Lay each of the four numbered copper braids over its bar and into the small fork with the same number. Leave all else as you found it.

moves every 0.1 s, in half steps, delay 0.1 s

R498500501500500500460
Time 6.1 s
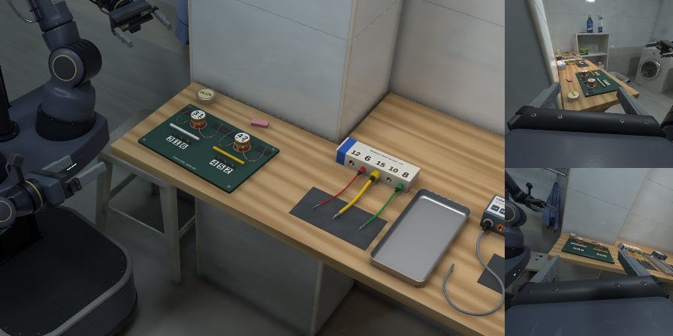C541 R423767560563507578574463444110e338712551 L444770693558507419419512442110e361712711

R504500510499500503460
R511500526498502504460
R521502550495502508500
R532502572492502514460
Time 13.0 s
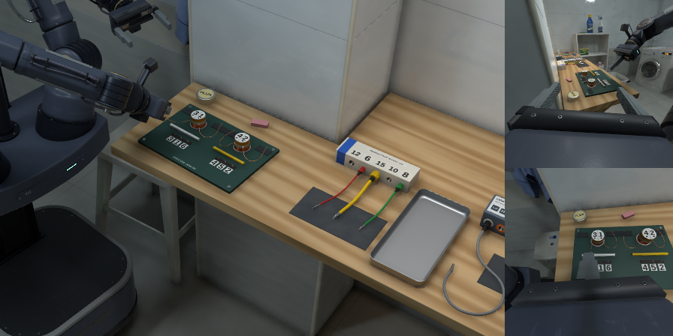C541 R459785625541567562584500445000e367707584 L444770693558507419419512442110e361712711

R482562471500498500500
R490550487
R496532493500498500500
R496516498
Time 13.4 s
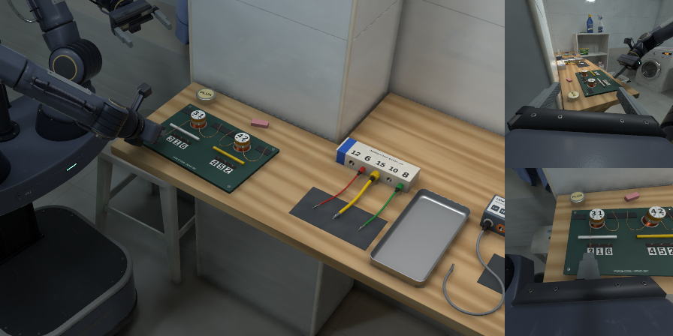C541 R456795621540567562584500446000e369709579 L444770693558507419419512442110e361712711

R497504499
hold
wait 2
R499504498
R499512498
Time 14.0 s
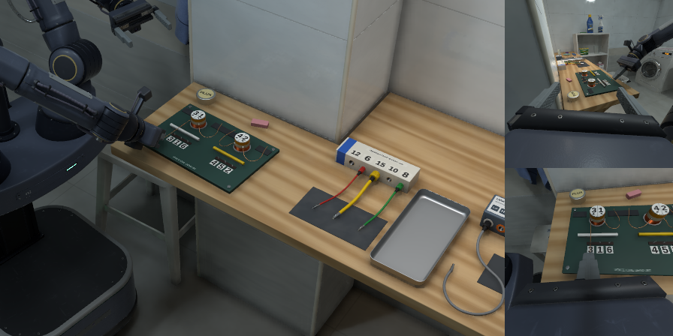C541 R456796621540567563584500446000e371710579 L444770693558507419419512442110e361712711

R497514499
R497512499
R497512499
R499510498
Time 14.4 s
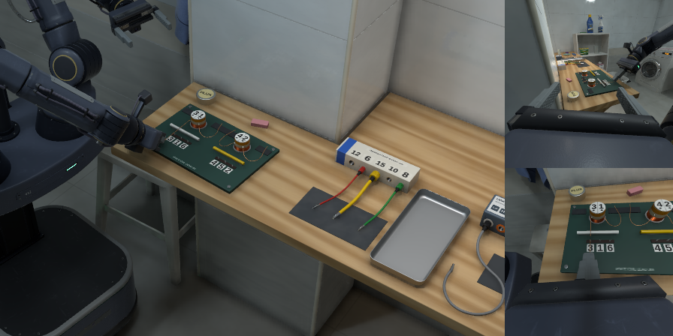C541 R456800621540567563584500446000e372712578 L444770693558507419419512442110e361712711

R499508498
R499506498
hold
R498500501
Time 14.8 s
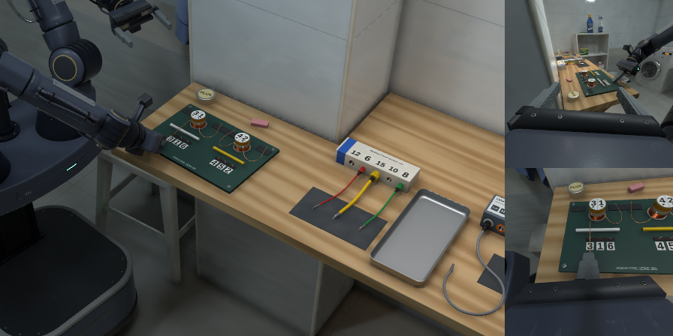C541 R456801621540567563584500446000e373712577 L444770693558507419419512442110e361712711

hold
R499500503
hold
R501498502
hold
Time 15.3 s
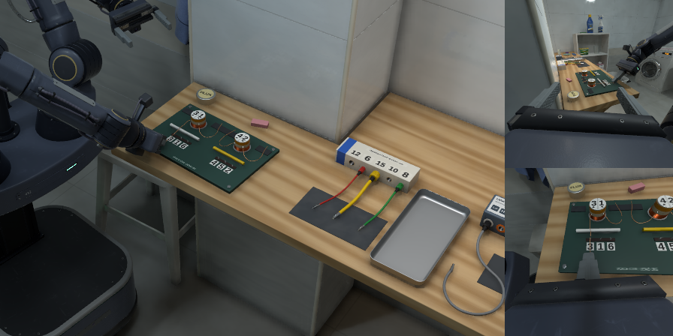C541 R457801621540567563584500446000e373712578 L444770693558507419419512442110e361712711

hold
hold
R497498499500502500514
hold
R498500501500500500500
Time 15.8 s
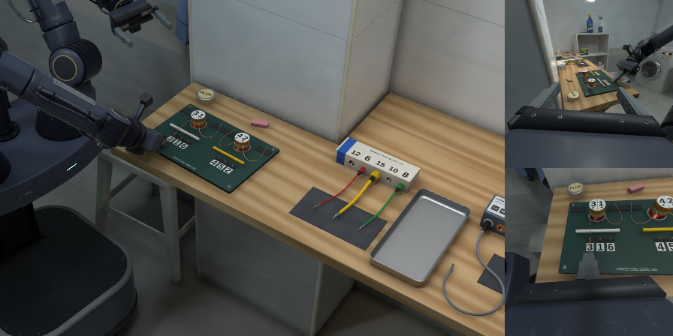C541 R457801621540567562584500446003e373712578 L444770693558507419419512442110e361712711

R500500500
hold
hold
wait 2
R503480501
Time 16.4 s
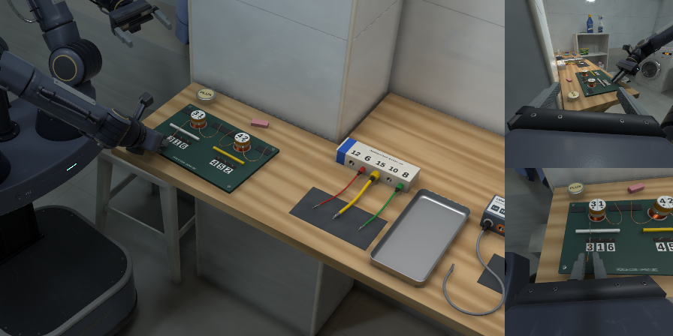C541 R457801621540567562584500446014e373712578 L444770693558507419419512442110e361712711

R512462504502502499500
R542458514503504498500
R574462525505506497500
R590476532504508495500
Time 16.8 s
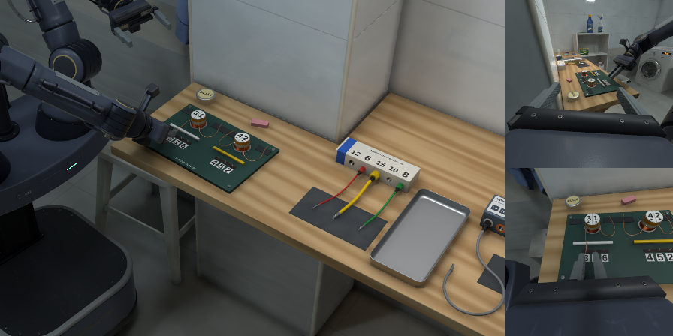C541 R463794623542566563583500444014e373711580 L444770693559507419419512442110e361712711

R594490534504508495500
R587504536505506497500
R571514536505506497500
R547518527
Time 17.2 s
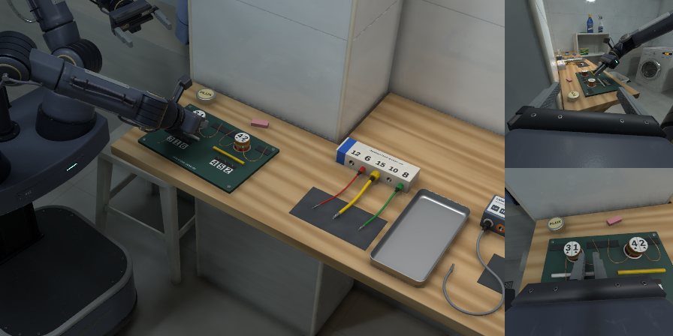C541 R484794632547563563580501440014e388721588 L444770693559507419419512442110e361712711

R524514520
R508506509501502497500
R502502503
hold
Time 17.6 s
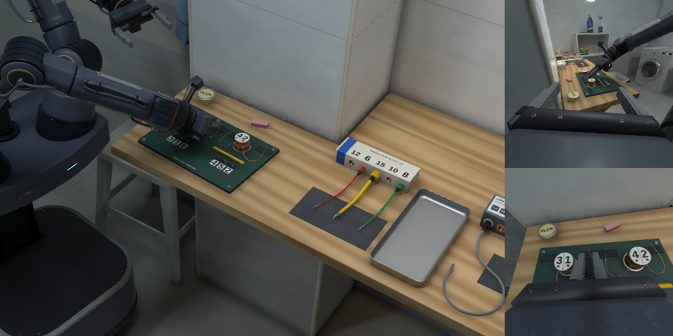C541 R488796635548562562579500439014e391724590 L444770693559507419419512442110e361712711

hold
R497498499
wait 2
R507504512
R517510527
R521518534
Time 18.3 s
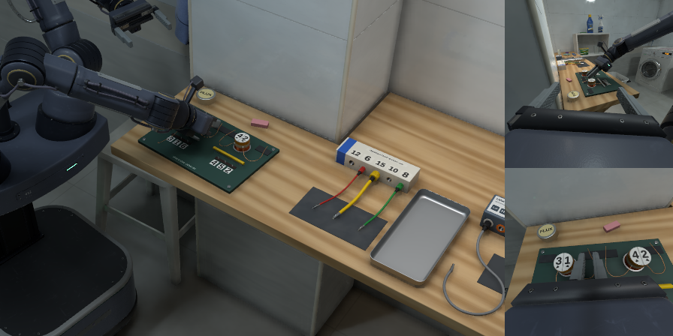C541 R489796636548562562579500439014e391725590 L444770693558507419419512442110e361712711

R519518528
R511516519
R506510510
R502504503
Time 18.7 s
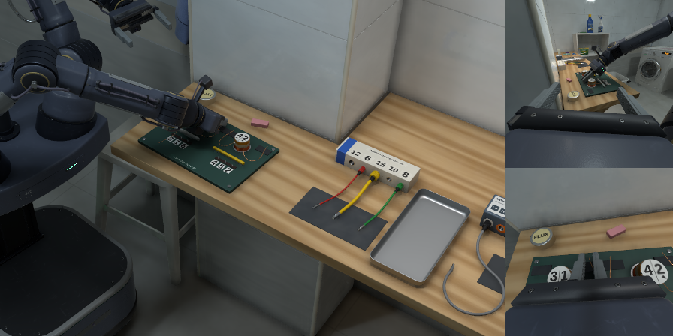C541 R493801642548562562579500439014e396730595 L444770693558507419419512442110e361712711

hold
hold
R497498499500500500497
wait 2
R499498498500500500496
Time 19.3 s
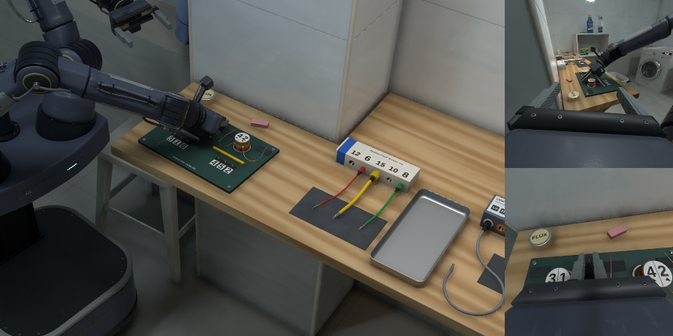C541 R494801643548562562579500439014e396730595 L444770693558507419419512442110e361712711

hold
R497500499500500500497
hold
R497498499500500500497
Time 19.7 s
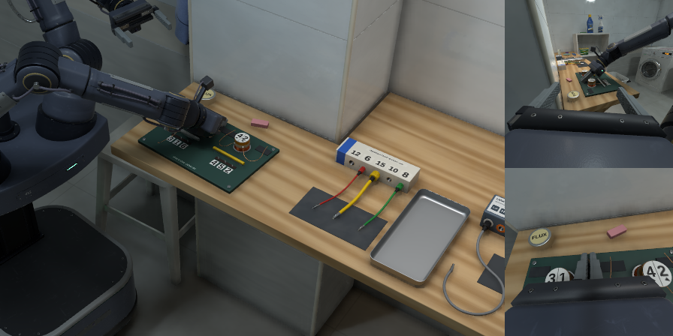C541 R494801643548562562579500439004e396730595 L444770693558507419419512442110e361712711

hold
hold
hold
hold
R497482499
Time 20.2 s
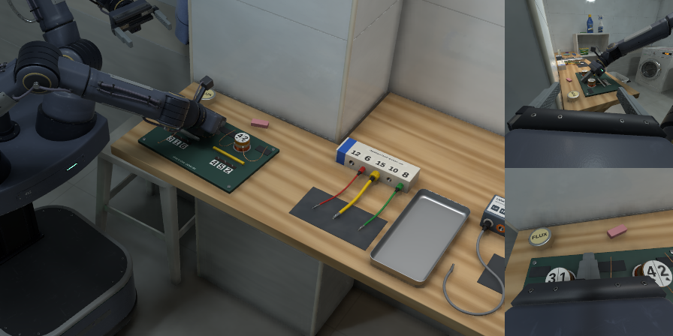C541 R493801643548562562579500439000e396730595 L444770693558507419419512442110e361712711

R495462496e487482513
R486440492
R476424487498500501500
R459422476497500502500
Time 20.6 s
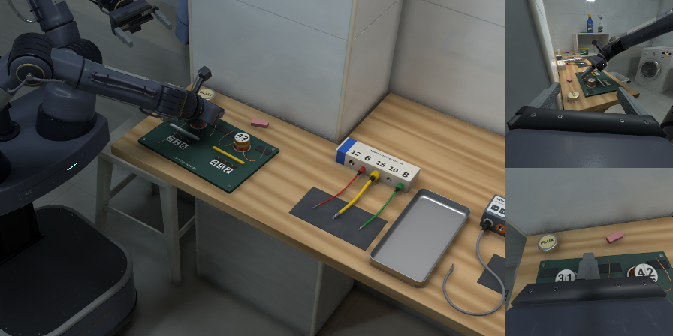C541 R491789641548562562579500439000e391723596 L444770693558507419419512442110e361712711

R447432467
R434450458497500502500
R426468452
R423490451498500504500
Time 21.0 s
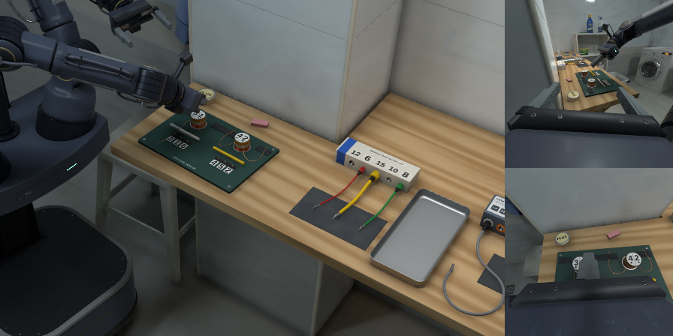C541 R478778632547564560579499439000e377712592 L444770693558507419419512443110e361712711

R424512448
R431538453497498502500
R442556458
R459564471499500503500
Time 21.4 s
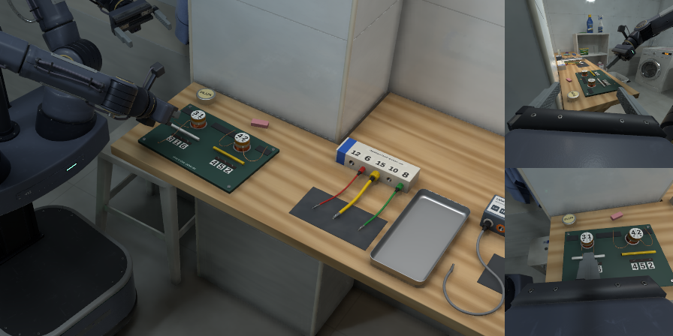C541 R463785622546566559579499439000e368708584 L444770693558507419419512442110e361712711

R473564479499500503500
R485550491
R492532495498500501500
R496514498
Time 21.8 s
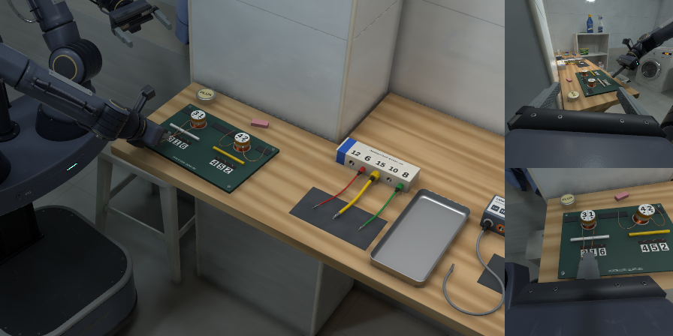C541 R460796619546567559579500439000e370710580 L444770693558507419419512442110e361712711

hold
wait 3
R498504497
R498510497
R498514497
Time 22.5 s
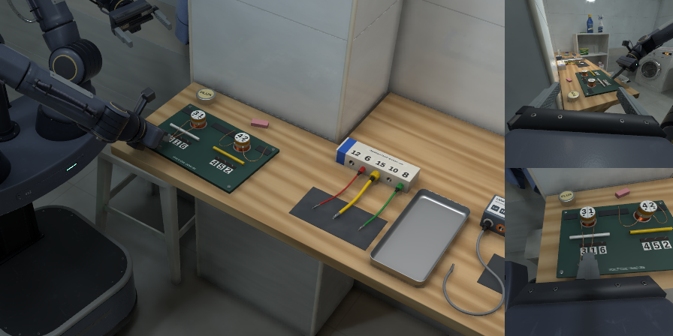C541 R460797619545567559579500439000e371710580 L444770693558507419419512442110e361712711

R498512497
R499510498
R497510499
R497508499
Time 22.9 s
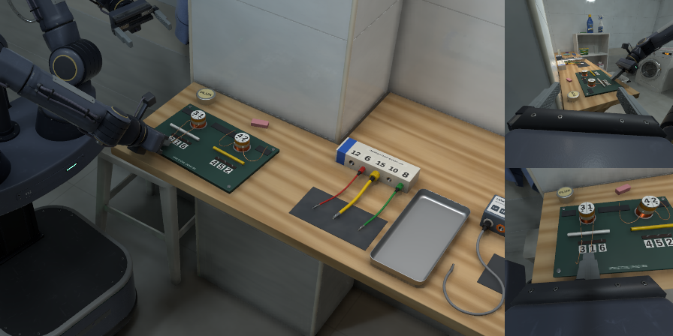C541 R460800619546567559579500439000e373712579 L444770693558507419419512442110e361712711

R497506499
hold
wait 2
R500500500
hold
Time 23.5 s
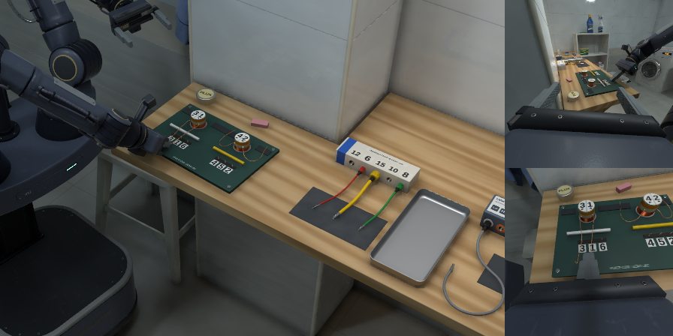C541 R460801619546567559579500439000e373712579 L444770693558507419419512442110e361712711

hold
R498500501
hold
hold
R500500500500500500514
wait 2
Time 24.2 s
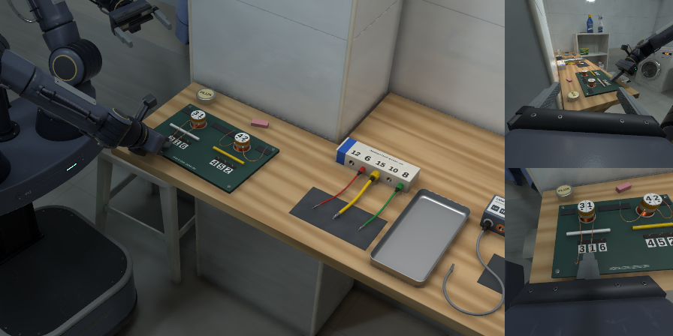C541 R460801619545567559579500439001e373712579 L444770693558507419419512442110e361712711

hold
hold
R497498499
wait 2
R503486501
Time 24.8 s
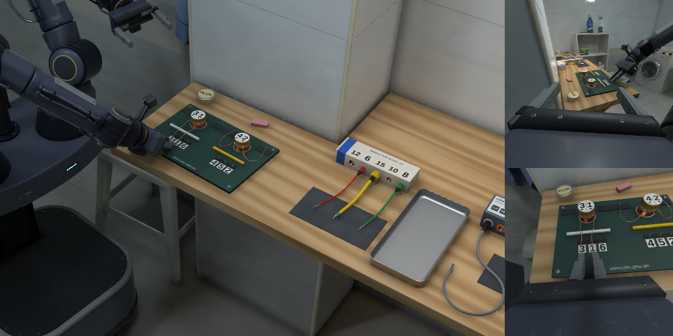C541 R460801620545567559579500439014e373712579 L444770693558507419419512442110e361712711

R510470501
R532460506502502499500
R557460509503506498500
R575472515504506495500
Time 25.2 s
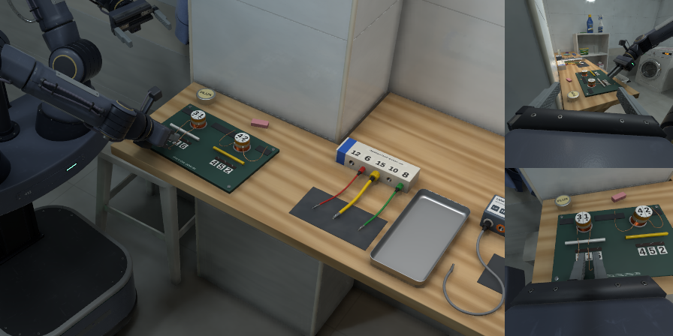C541 R467794621547566559578500437014e375712583 L444770693559507419419512442110e361712711

R584484514504506495500
R587494515505506497500
R583502517502506496500
R573510519502506496500
